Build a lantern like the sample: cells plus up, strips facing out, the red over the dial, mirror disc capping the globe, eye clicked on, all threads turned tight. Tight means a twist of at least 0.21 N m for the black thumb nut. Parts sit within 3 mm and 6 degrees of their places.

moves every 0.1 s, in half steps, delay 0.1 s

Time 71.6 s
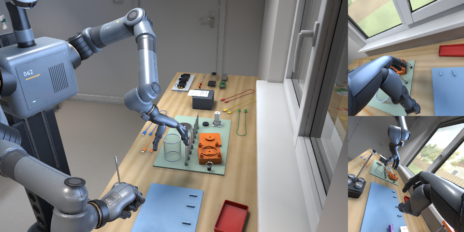C529 R469658398531587539554450568018t517523623i526570625m506544575r487540567e378613417 L497662478505598481405499469096t517514621i529394623m506391623r482391620e465566551

L592500557502518499500t500503499i500496499m500499500
L588506562501520502500e506508557
L585514565500520500500
L581522565500520500500
L577532567502518499500
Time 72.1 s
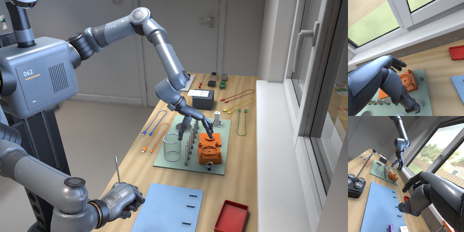C529 R469657398531587539554450568018t517523623i526570625m506544575r487540567e378613417 L522664494501598482401499487096t517514621i529391622m506391623r482391620e467568567

L569542564502516499500t500501500
L556556555499514498500
L537558540499510498500
L517548521
L504530505
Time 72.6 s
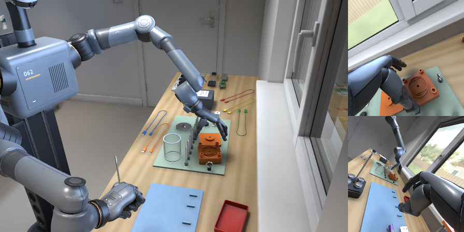C529 R469657398531587539554450568018t517523623i526570625m506544575r487540567e378613417 L537677508500598483400500500096t517515621i529391622m506391623r482391620e469578575

hold
hold
hold
hold
hold
hold
